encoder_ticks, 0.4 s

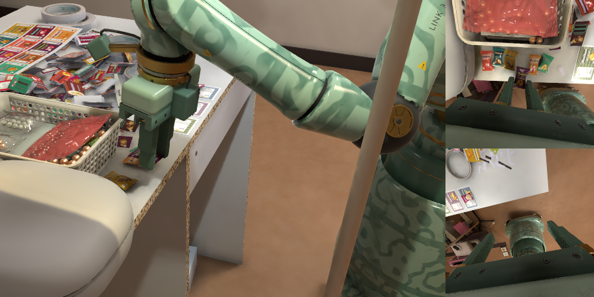R joints 118 17 -98 116 -109 97 -113, 405 -21 201, 0 0 -100, 0 -100 0, 110. L joints 24 28 21 105 146 152 95, 460 462 45, 14 -2 -99, -18 -98 -1, 24. Torso joints 205. Camera 213 1022 429, 22 -82 -52, -96 -28 4
3395,2247,928,3365,807,3149,763,110,2320,2369,2283,3243,3710,3777,3132,24,205

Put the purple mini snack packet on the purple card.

3395,2247,928,3365,807,3148,763,110,2326,2347,2201,3305,3659,3831,3204,20,205
